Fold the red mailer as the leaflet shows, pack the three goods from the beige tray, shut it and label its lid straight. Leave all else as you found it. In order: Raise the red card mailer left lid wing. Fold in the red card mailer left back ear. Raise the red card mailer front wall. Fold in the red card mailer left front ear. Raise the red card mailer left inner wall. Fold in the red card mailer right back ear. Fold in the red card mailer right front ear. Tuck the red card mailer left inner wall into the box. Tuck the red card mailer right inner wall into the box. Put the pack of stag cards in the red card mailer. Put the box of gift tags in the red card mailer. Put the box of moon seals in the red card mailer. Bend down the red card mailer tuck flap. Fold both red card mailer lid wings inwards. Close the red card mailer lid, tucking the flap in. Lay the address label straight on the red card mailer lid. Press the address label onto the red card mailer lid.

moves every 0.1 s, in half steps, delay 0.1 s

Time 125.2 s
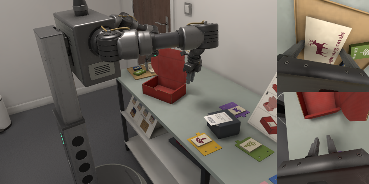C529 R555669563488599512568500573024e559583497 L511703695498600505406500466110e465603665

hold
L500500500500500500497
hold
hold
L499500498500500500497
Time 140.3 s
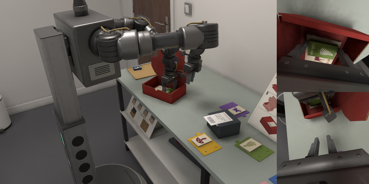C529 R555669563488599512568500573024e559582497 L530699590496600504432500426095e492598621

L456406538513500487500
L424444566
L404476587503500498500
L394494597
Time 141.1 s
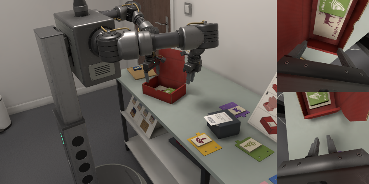C529 R555669563488599512568500573024e559582497 L504681613505599512433512427095e479583653

L391500596
L399498600501502502500
L411498607499508503500
L434498620498518504500
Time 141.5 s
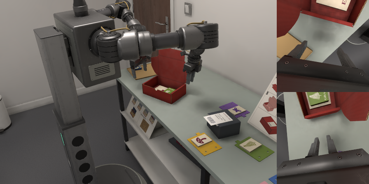C529 R555669563488599512568500573024e559583496 L484681631505599512432512427095e461582671

Re500502500 L465498630497528507500e370484572
L493496638497536507500e388480552
L507494641497542507500e407482537
L510494639497544507500e428484525
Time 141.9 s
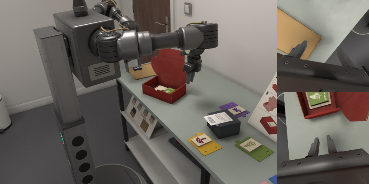C529 R555669563488599512568500573024e559583496 L475681654503599510422509439095e437580685

L511494643497544507500
L509496641497544507500
L509496641497544507500e478504507
L510512624499540506500e497520502
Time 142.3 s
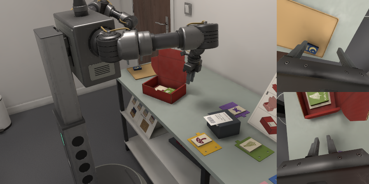C529 R555669563488599512568500573024e559583496 L477680681501600506408503462095e426578689

L507540595498530504500e516530499
L504552555499518503500e520536494
L503532525e514518495
L501512504e506510501
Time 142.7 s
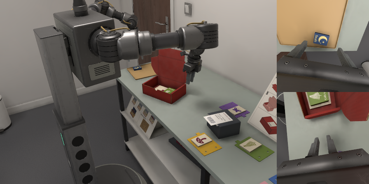C529 R555669563488599512568500573024e559583496 L478685700499600504402500482095e427582689

L499498498502502499500
L499500498
hold
L502504499500500500474
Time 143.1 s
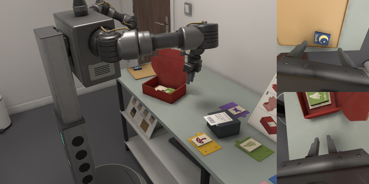C529 R555669562488599512568500573024e559583496 L477686701499600505401500483095e428583689

L503518498500498500500
L503532498500496500500
L503542498
L504542499500496500500
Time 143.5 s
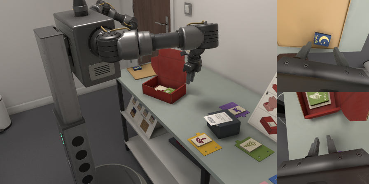C529 R555669563488599512568500573024e559583496 L478689700499600505402500482069e429585688

L504544499
L504544499
L502544499500498500500
L501540497
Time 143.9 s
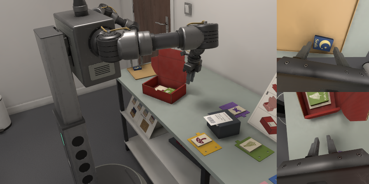C529 R555669563488599512568500573024e559583496 L479697700499600505402500480069e432591687

L499526498
hold
hold
hold
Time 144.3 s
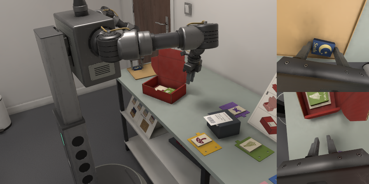C529 R555669563488599512568500573024e559583496 L479703700499600505402500480069e433594686

L500498500500500500497
hold
L500500500500500500497
L500500500
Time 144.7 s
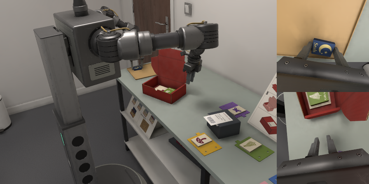C529 R555669563488599512568500573024e559583496 L479703700499600505402500480064e433594686

L500500500500500500497
hold
L500500500500500500497
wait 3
L502450496
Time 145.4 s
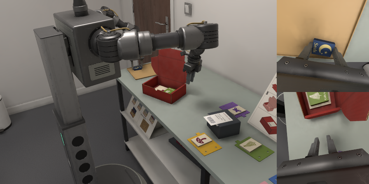C529 R555669563488599512568500573024e559583496 L479703700499600505402500480061e433594686

L505402487e480436514
L507374464502492499500e471418515
L501392434503484498500e472434512
Re502502499 L498428402504474495500e480462506
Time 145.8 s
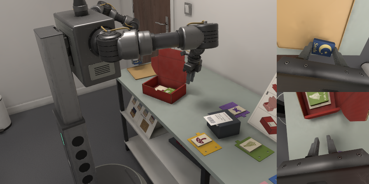C529 R555669563488599512568500573024e559583497 L480687696499600505403500477061e430586688

L495462380503466493500e493484500
L492488368501462494500
L493494362503460493500
L490498361504460495500
